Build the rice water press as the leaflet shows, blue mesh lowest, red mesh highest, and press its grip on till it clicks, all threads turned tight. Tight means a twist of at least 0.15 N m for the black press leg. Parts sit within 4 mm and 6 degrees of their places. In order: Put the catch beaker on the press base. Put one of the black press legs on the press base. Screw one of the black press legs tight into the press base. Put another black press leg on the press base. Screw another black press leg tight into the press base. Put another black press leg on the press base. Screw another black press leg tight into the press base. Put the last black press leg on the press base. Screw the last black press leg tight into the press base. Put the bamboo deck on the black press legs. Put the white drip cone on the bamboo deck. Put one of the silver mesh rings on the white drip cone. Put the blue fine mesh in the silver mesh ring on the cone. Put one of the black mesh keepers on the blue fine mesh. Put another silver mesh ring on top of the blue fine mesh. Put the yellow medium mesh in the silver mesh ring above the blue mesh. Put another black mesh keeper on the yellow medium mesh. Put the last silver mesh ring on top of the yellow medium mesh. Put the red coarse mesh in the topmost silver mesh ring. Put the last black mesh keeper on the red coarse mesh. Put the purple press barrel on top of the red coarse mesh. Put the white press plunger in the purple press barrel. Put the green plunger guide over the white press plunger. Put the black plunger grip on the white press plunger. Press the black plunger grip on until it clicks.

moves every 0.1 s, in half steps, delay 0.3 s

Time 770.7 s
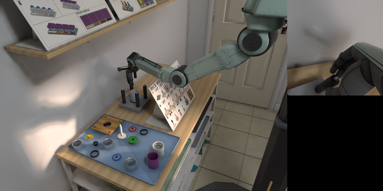C532 R469687589501600500473500596036t519529649i530585650m508584650r487548574e546635505

R501500501499438501500
R500500500499444501500
R499498501499468501500
R499498501499490501500
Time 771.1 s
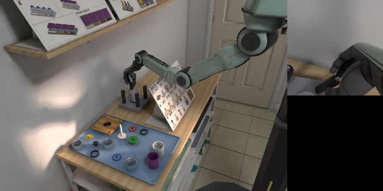C532 R469687589501600500433500574036t519529649i530584650m508584650r487548579e552637508

hold
hold
R500500500500476500500t500502500i500498500m500498500
R500500500500448500500t500505500i500495500m500495500
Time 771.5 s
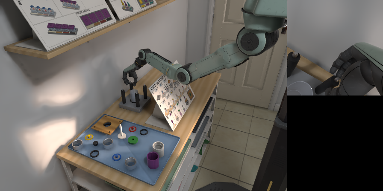C532 R468686589500600500415500553036t519529649i530584650m508584650r487548579e553635513

R500498500499444501500m500495500
R501500501499466501500t500504500i500495500m500495500
R500502500500488500500t500504500i500495500m500495500
Rt500504500i500495500m500495500
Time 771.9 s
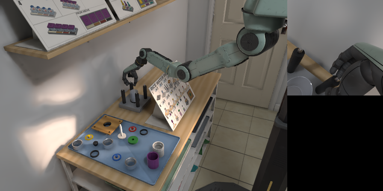C532 R468687589500600500407500536032t520530649i530582650m508582650r487548579e553631516

Rt500504500i500495500m500495500
Rt500499500i500495500m500495500
Ri500495500m500500499
Ri500497500m500500499
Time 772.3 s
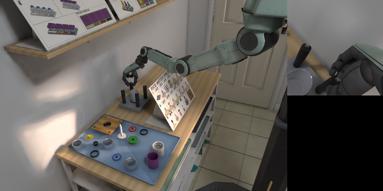C532 R468687589500600500402500521021t520535649i530575650m508575650r487548579e553626520

R501500499500504500500t501513497i499496498m500494497r500500499
R501500499500526500500t502521495i499492497m499490497r500500496
R500500500500548500500t502518495
R500498500500558500500t502519494i498491497m499489496r500500496
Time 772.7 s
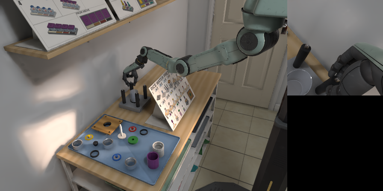C532 R468687589500600500402500521019t519534649i531571650m508574650r487548579e552626520

R500500500500560500500t502521493i498490496m500488495r500500497
R500500500501560499500t502524492i498488496m500486494r500500497
R501498499501560499500t502526490i498487495m499485493r500501497
R501498499500552500500r500501497
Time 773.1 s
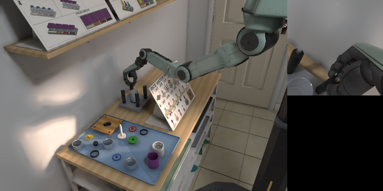C532 R468687589500600499413500550015t520538648i531571650m508573650r487548575e553634514

R500498500500530500500r500501497
Rt502525491i497488495r500501497
Rt501518495i498492497m500489496r500501497
Rr500501498
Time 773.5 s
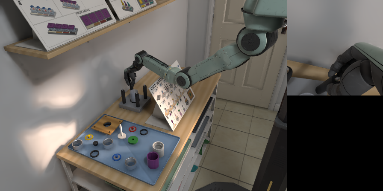C532 R468687589499600500443500582014t520538648i531570650m508573650r487549571e551638507

R501498499500508500500t502523492i498489496m500487494r500502499
R501500499500532500500t502526490i498488495m499486493
R501500499499552499500t502522492i498490496m499487494
R501498499500558497500t502521494m499488495
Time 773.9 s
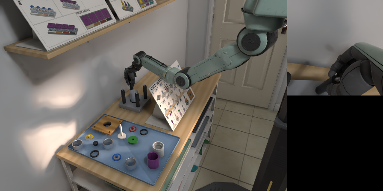C532 R468687589500600500446500584015t520538649i531570650m508573650r487550568e550638507

R501498499501540499500t502523492i497489496m500486494
Rt503526491i497488496m499485493
hold
Rm499484493
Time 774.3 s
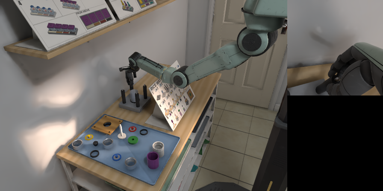C532 R468687589500600500476500597014t519538648i531570649m508573650r487552568e545634505

R503498500500502500500
R504498499500520500500
R504498499499540499500
R503500500499550499500
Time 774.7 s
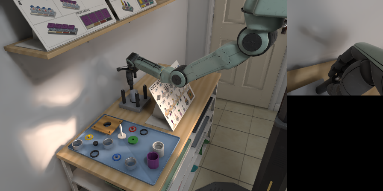C532 R468687589500600500483500598014t518538648i530570650m507574650r487552568e544633505

R504498499499544499500
R506498497499524499500
Rt508526491m499482492
R506498497
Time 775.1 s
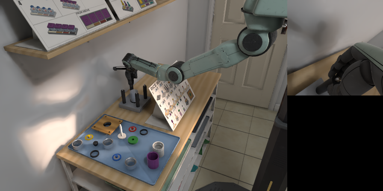C532 R468687589500600500507500600014t516538648i530569649m508574650r487552568e538627506

R506498497500502500500
hold
Rt510526491i498490496
Rt506516496i499494498m498489496
